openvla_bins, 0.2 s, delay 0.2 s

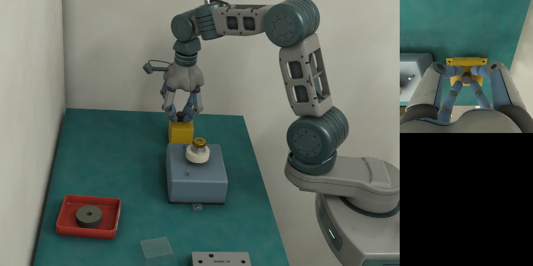R -55 -55 1479, -11 83 55, 63 -37 68, 31, tips 0 -24 157, 27 0 157, 0 26 158, -26 0 157. Base. Camera 870, 11 -83 -55

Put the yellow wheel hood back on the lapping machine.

128 128 128 128 128 128 26 128 130 128 126 128 128 128 126 128 130 128 128 128 128 128
